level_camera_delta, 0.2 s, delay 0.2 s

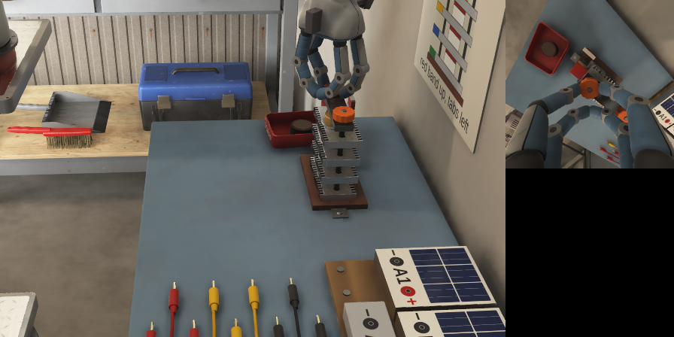R 119 455 932, 1 100 0, 72 -1 -69, 22, tips 18 -19 146, 18 19 146, -18 4 141, -18 -5 141. Camera 1455, 1 54 84, 100 -1 0

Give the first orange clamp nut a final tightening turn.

R495499514500604500485t501539476i500447461m500464471r500537471
